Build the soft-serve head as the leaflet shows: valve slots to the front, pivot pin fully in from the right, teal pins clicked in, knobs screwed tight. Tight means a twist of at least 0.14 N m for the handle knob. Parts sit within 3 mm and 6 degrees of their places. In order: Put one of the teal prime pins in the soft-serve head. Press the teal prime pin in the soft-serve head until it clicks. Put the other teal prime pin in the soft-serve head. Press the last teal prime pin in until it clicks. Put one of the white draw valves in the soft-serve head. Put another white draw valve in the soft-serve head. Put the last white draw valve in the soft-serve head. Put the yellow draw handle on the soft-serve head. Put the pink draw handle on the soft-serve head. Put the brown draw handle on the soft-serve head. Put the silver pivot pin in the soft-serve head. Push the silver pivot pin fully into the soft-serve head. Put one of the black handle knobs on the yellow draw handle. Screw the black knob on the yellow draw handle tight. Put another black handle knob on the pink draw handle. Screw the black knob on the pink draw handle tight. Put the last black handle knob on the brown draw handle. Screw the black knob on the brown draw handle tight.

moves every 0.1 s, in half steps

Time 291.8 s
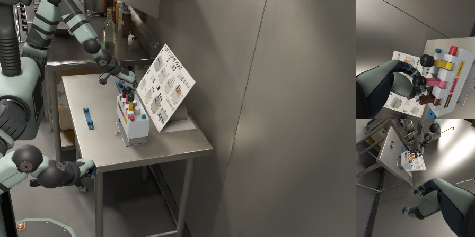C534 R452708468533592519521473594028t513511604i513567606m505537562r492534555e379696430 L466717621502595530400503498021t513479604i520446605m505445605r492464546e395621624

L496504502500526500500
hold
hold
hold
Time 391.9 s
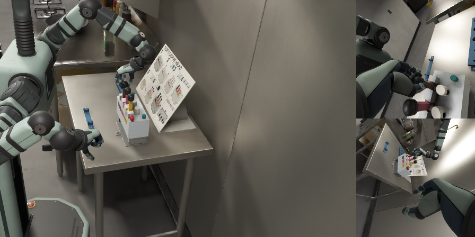C534 R450708505534592519523473593028t513511604i513567606m505537562r492534555e376696468 L461718636500600499598500478016t516475604i520449604m503444605r491464547e423636638

Lt492481493i499505499
L497496499499500498500t495491497i500503499m501506498
L496496502499496498500t501500500i501500500m499501500
L496498502500490500500t503503501m498501500
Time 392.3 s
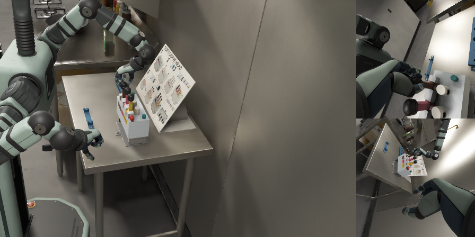C534 R450708505534592519523473593028t513511604i513567606m505537562r492534555e376696468 L461718636500600499598500480015t513474604i520451604m505442606r491464547e422635638

L498498501500488500500i500496501
L498498501500488500500t501502500m499500499
L498498501500488500500i500497500m499499499
L498498501500486500500t500506499i500494500m499496499r500500501
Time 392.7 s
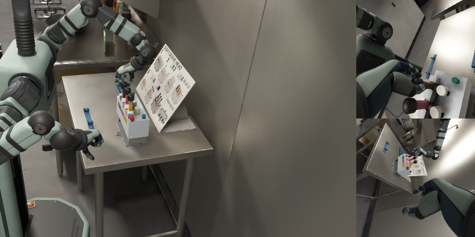C534 R450708505534592519523473593028t513511604i513567606m505537562r492534555e376696468 L461718636500600499599500488021t516477604i520447604m503441605r491464547e423636642

L496498502500486500500t499509500i500490501m501491500r500501504
L497484504500488500500t498511500i500487501m501489500r500501505
L497464504500488500500t498512501i500486501m502489500
L493456516498478496500t498512500i500487500m501490500r500501504
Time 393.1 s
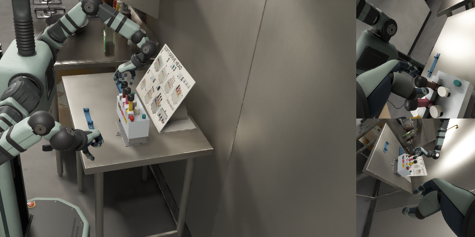C534 R451708505534592519523473593028t513511604i513567606m505537562r492534555e376696468 L461714636500600500600500498043t514488604i520434605m504430605r491465551e422635647

L484462536494462494500t499512500i500488500m501490500r500501504
L475476555493450492500t499512500i500488500m500489500
L474490565493444492500t500512500i499489500m500488500
L473496567492442493500t500511499i499491500m500489500r500500501
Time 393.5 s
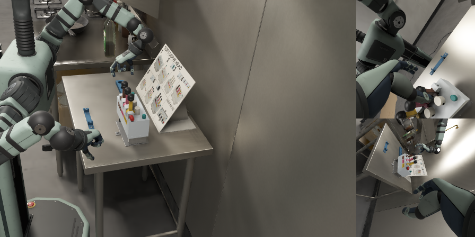C534 R450708505534592519523473593028t513511604i513567606m505537562r492534555e376696468 L457709645506600497595496531073t513503605i520418606m505417605r491466555e414629662

L475498566491442491500i500493499
L474498565491444491500t500504499i500496499
L472498566489444492500e440498565
L472498566487444493500e435504565
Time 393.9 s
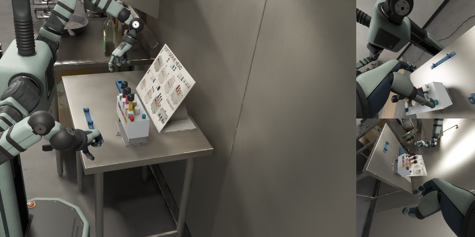C534 R450708505534592519523473593028t513511604i513567606m505537562r492534555e376696468 L453708657513599494577494564080t513510604i520411604m505410605r491466555e401628678

L472498566485444494500e432508567
L476498561486450496500e435510561
L480500550489458497500e449508540
L485500543491462496500e473496506
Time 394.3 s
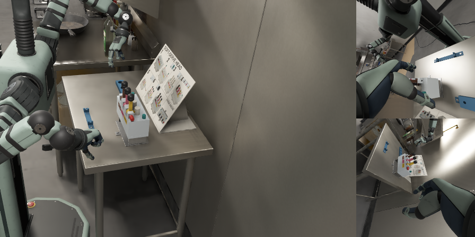C534 R450708505534592519523473593028t513511604i513567606m505537562r492534555e376695468 L447708671520597490543501590080t513510603i520411604m505410605r491466555e387629690

L483500544489460497500e491490484
L479498553486454496500e496492489
L475498562482448496500e492500502
L472498566479446495500e491506512
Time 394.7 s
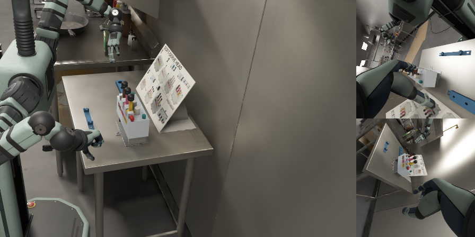C534 R451708505533592519523473593028t513511604i513567606m505537562r492534555e376696468 L444708682526596488510509599080t513510603i520411604m505410605r491466555e385628688

L472500566477446496500e490510519
L473498563478448498500e491512521
L477498554483456498500e492512518
L484500538487466498500e493510516
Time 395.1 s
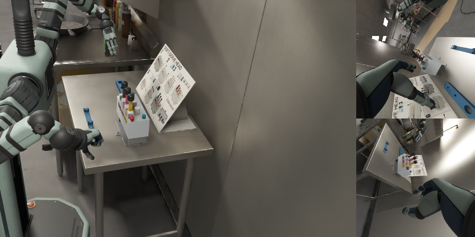C534 R450708505534592518523473593028t513511604i513567606m505537562r492534555e376696468 L438708695533593485474524594080t513510603i520411604m505410605r491466555e383630692

L490500524492478498500e497506511
L495500512
L497500504
hold
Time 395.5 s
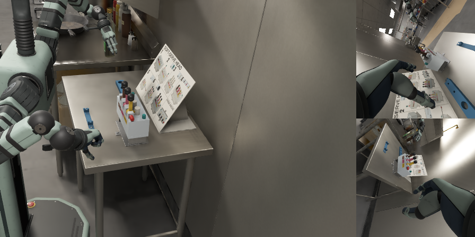C534 R450708505534592519523473593028t513511604i513567606m505537562r492534555e376695468 L437708698536592485465528590080t513510603i520411604m505410605r491466555e382631693

hold
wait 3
L497500499
L496500497
hold
